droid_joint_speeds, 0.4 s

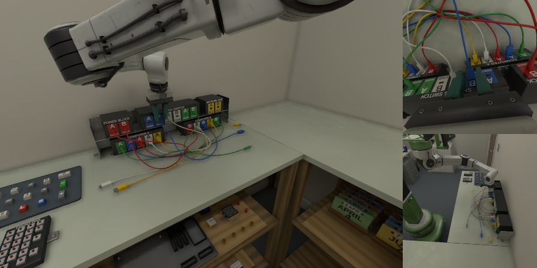R joints -48 75 93 84 -69 -76 -37, 890 28 143, 21 0 -98, 1 100 0, 29. Torso joints 550. Base. Camera 167 245 419, 78 -44 -45, -51 -86 -3

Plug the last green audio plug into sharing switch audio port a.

[-0.06, 0.06, 0.08, 0.44, -0.06, 0.00, 0.22, 0.45, -0.001, -0.001, 0.000, 0.001]
